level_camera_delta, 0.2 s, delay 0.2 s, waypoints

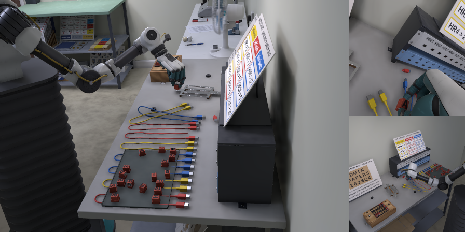R -30 607 1388, 0 100 0, 85 0 -53, 6, tips 15 33 124, 15 63 125, 7 45 63, -10 43 56, -22 42 51. Base. Camera 1570, -3 48 88, 100 7 0

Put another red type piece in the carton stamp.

R500500500500500500494t501507498i501492498m500500500r501499500l501500500 B558552632
